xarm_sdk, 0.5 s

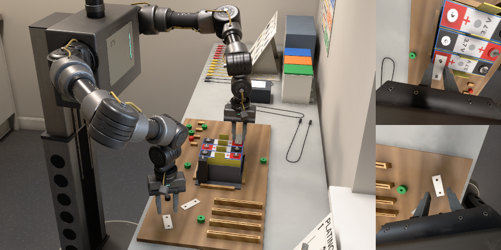R 399 -327 70, 0 1 -100, -89 -45 0, 39. L 546 67 133, 0 1 -100, -99 -10 0, 24. Base. Camera 798 -1446 1009, -25 84 -48, 96 28 -1
right.set_servo_cartesian([399.0, -327.2, 70.0, -179.8, 0.3, -63.1])
right.set_gripper_position(304)
left.set_servo_cartesian([546.5, 67.0, 133.1, -179.8, 0.6, -84.0])
left.set_gripper_position(187)
base.move(0.0, 0.0, 0.0)

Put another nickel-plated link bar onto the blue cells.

right.set_servo_cartesian([399.1, -327.1, 70.2, -179.8, 0.2, -63.1])
left.set_servo_cartesian([546.6, 66.9, 132.9, -179.8, 0.6, -84.0])
left.set_gripper_position(302)
